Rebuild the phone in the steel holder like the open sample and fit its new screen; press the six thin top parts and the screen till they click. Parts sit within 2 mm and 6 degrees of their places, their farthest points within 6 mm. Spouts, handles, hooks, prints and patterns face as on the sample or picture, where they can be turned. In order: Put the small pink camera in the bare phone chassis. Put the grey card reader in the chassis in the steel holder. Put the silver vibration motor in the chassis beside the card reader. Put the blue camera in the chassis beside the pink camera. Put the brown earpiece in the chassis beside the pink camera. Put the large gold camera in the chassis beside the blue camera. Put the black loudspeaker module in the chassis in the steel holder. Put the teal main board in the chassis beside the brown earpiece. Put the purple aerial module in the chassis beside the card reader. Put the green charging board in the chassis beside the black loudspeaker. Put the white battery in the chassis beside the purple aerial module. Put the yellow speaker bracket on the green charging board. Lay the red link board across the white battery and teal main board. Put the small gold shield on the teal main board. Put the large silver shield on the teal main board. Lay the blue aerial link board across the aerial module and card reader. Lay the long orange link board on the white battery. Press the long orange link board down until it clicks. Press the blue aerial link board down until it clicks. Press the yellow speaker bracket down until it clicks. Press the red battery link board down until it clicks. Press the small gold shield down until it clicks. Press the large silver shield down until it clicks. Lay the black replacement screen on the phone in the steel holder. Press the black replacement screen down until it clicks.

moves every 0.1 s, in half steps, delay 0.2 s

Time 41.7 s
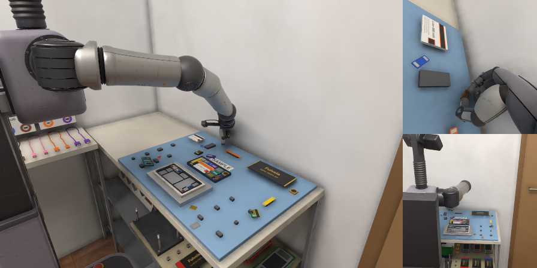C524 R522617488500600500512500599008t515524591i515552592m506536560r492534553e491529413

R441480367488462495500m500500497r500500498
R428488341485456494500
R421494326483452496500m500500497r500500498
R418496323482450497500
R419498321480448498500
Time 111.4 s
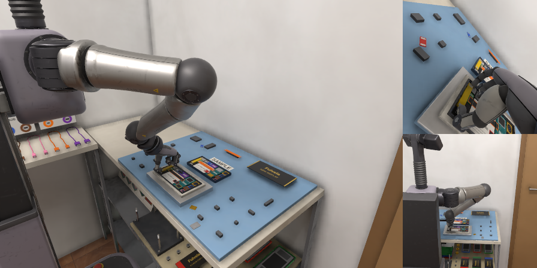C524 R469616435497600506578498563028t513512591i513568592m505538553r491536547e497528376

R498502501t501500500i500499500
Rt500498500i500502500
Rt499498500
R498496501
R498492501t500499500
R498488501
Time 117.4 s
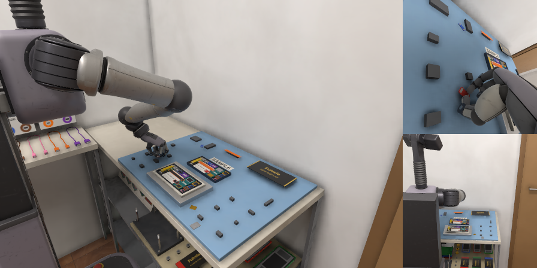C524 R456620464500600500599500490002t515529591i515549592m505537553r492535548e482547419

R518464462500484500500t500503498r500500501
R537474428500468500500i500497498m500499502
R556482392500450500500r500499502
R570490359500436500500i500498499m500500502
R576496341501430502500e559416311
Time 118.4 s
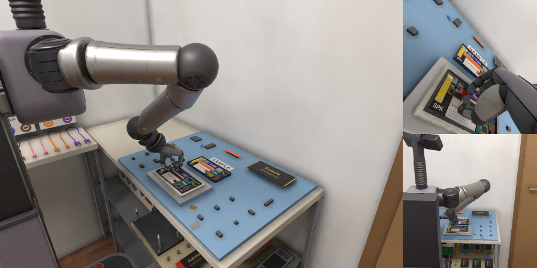C524 R476612425500600501587500549002t514528590i515549592m505537556r492535550e498521378

R507512471
R503508487498494501500
hold
hold
hold
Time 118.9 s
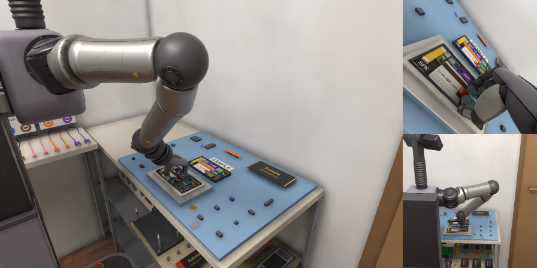C524 R480614415498600502578500563002t515528591i515549592m505537556r492535550e492516357

hold
R498502501499500498500
R499504498
R499506498
R500506500
R498504501
hold
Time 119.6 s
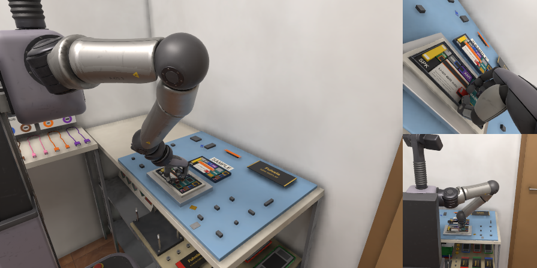C524 R480615414499600501578500563002t515528591i515549592m505537556r492535550e493516357

hold
hold
R498500501t500501499i500499499
R498502501t500500499i500499500
Rt500498500i500502500
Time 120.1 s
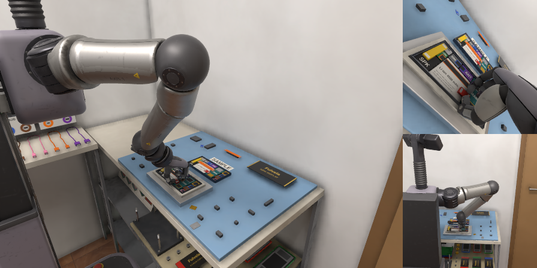C524 R480616414499600501578500563002t515528591i515549592m505537556r492535550e493517358

Rt500497500i500503500
R498496501t500498501
R497492500m500500502r500499502
R497486500m500500503
R498484501t500501500m500499504r500499503
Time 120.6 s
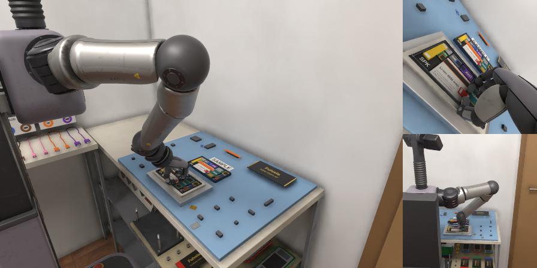C524 R480616414499600501578500563005t515526591i515552592m505537557r492535550e493517358

R498486501r500500503
R498490501m500500503r500500503
R498494501
hold
hold
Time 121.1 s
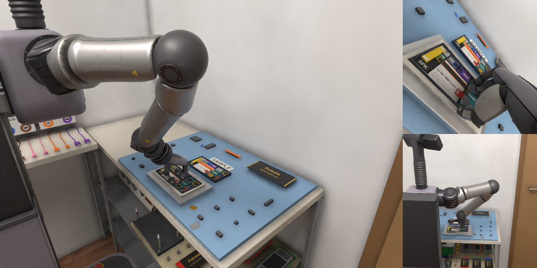C524 R480613414499600501578500563004t515527591i515552592m505536561r492534555e492515357

hold
R505486496499496498500t500498500i500502500
R512472490500492497500
R525464471502482499500e475430474
R539464452502472499500e468406477
R550480432500462500500e460414468
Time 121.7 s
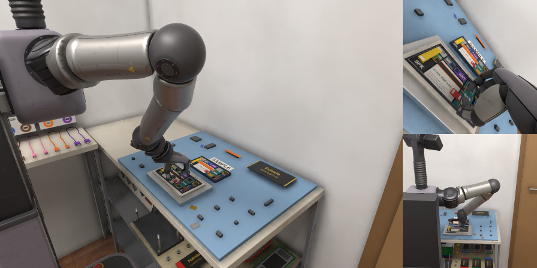C524 R481611413500600501576500565007t515526591i515554592m505537562r492534555e491513355

R557508412499452498500
R550538404497450500500
R538558408496454501500e462534430
R523562431496466501500e478548451
R512554459494478499500e491548474
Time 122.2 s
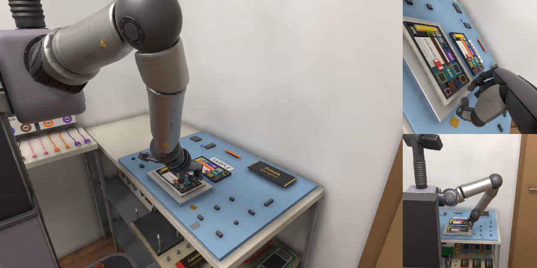C524 R491611398500600502554498584007t515525591i515554592m505537562r492534555e483500346

R505536481e498534488
R502518493e499518493
Re499508496
hold
hold
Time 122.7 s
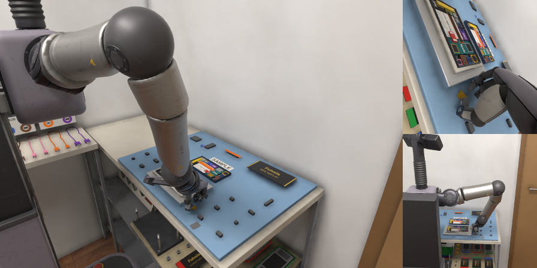C524 R494620391500600500543500590007t515525591i515554592m505537562r492534555e480508339

hold
hold
hold
R499498506
hold
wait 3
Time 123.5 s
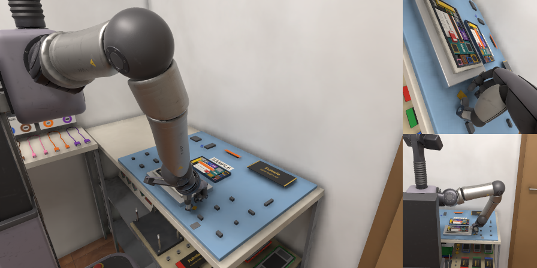C524 R494620391500600500543500590007t515525591i515554592m505537562r492534555e480508339

R498506501
R498514501500498500500
R498516501
R498512501
hold
hold
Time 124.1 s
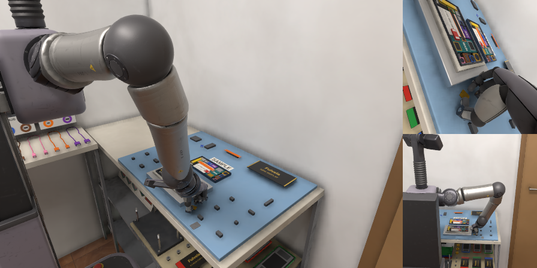C524 R494622391500600500542500591007t515525591i515554592m505537562r492534555e480510338

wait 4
R498500501
Ri499500500
hold
hold
hold
Rt500504500i501496500
Rt500505500i501495500
hold
Ri500495500
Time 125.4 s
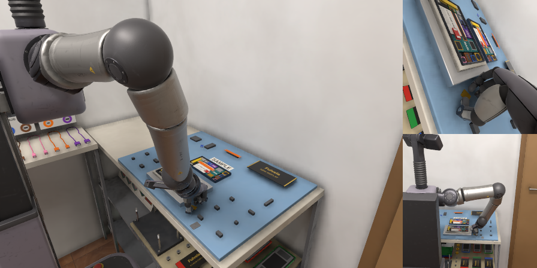C524 R494622391500600500542500591005t515527591i515552592m505537562r492534555e480511338

Rt500499499i500498499
Rt500501498i500496498m500500499r500500499
Rt500504496i501494496m500500497r500500497
Rt501505497i501495497
R498496501t501507497i501494497m500500497
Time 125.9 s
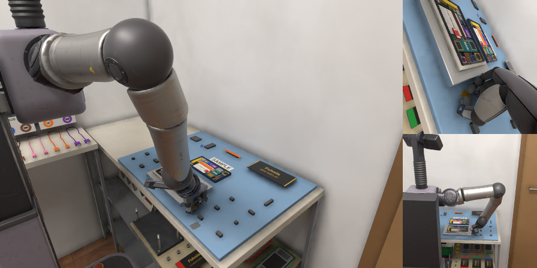C524 R494622391500600500542500591003t515527591i515549592m505537562r492534555e480511338

R498478501m500500497r500500498
R498460501r500500498e507450520
R495450509500506500500m500500497r500500498e515440540
R488452523500514503500e522440555
R474462550496532508500m500500498r500501498e539452585
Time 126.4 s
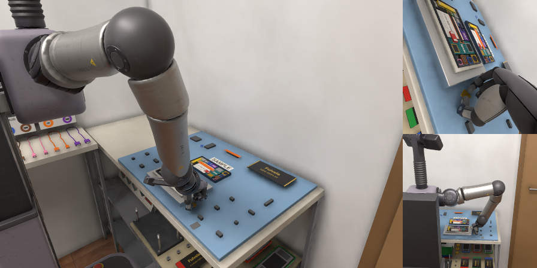C524 R494619391500600500542500591003t515527590i515549591m505537557r492534551e481508339

R458474574492550512500m500500498
R448490587487560513500
R444502586486560511500m500501498r500501498
R453510562488546510500
R467512538492528506500
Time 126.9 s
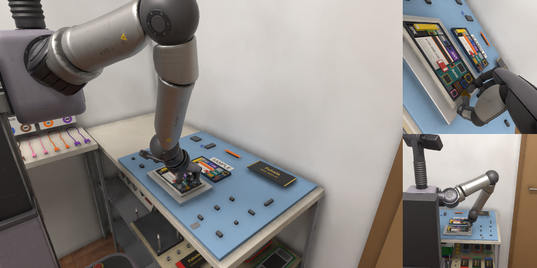C524 R487612403494600497566506575003t515527590i515549591m506537554r492535549e489499357

hold
hold
R497500503500502500500
hold
hold
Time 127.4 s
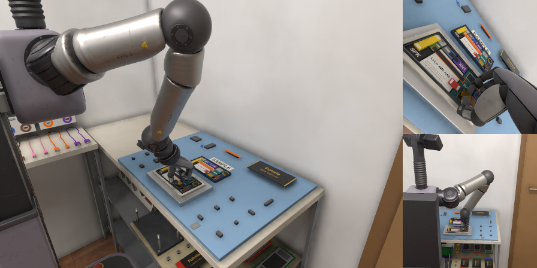C524 R482614410489599494577512563004t515527590i515549591m506538553r492536547e494503369

hold
R497502500499500498500
R497504500499500496500
R497506500
R497506500
hold
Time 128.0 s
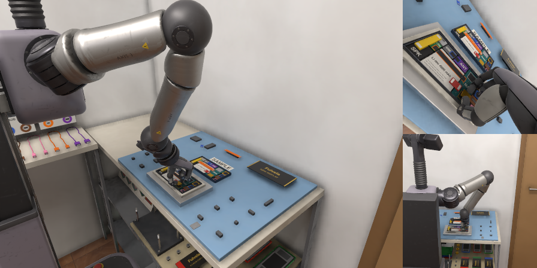C524 R482615409490599494577511562004t515527590i515549591m506538553r492536547e494504370

R498502501
hold
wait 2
R498500501t500504499i501497499
Rt501500500i500499500
R500500500t500498500i500502500
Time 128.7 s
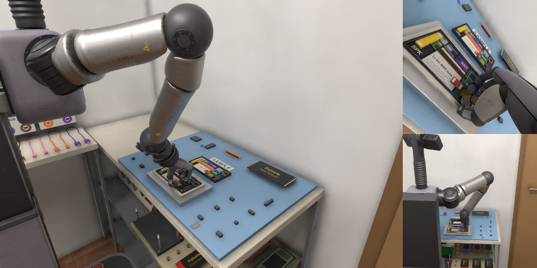C524 R482615409491599494577511562004t515527590i515549591m506538553r492536547e495505370

R500500500t500497500i499503500
Rt499495500i499506500
R498498501t499490501i499511500m500499504r500499504
R498490501i499510500m500500505r500498505
R498482501t499495500m500500505r500498505
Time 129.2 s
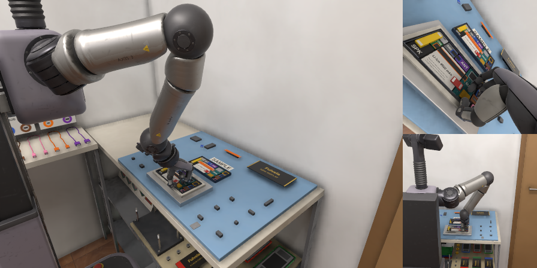C524 R482616409491599494577511562009t515523591i515554592m506538553r492536547e495505370

R498480501500494500500m500500505r500499505
R498482501501482502500m500499504
R498488501505458503500m500499504
R500492503507430505500e484478459
R498496501511404507500
